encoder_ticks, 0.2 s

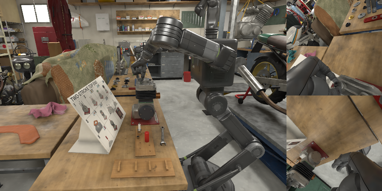R joints 103 71 -109 82 -32 88 -101, 412 -304 264, -26 97 0, 2 1 -100, 66, tips 15 6 124, 24 87 125, 6 88 126, -10 40 66, -21 39 59. L joints 115 31 -105 120 74 -56 60, 414 5 252, 0 1 -100, -79 61 1, 1, tips 16 -36 124, 16 -58 126, 7 -45 63, -10 -42 56, -22 -41 51. Torso joints 296. Base. Camera 364 1035 499, 3 -94 -33, -100 -3 -2
3218,2853,807,2976,1680,3054,901,66,15,6,124,24,87,125,6,88,126,-10,40,66,-21,39,59,3359,2399,855,3409,2890,1409,2730,1,16,-36,124,16,-58,126,7,-45,63,-10,-42,56,-22,-41,51,296,0,0,2048

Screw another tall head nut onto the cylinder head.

3217,2854,806,2976,1679,3053,899,66,14,6,125,24,87,125,6,88,125,-10,40,65,-21,39,59,3319,2440,875,3349,3077,1514,2308,0,17,-48,120,18,-43,120,7,-45,63,-10,-42,57,-21,-41,51,297,0,0,2048
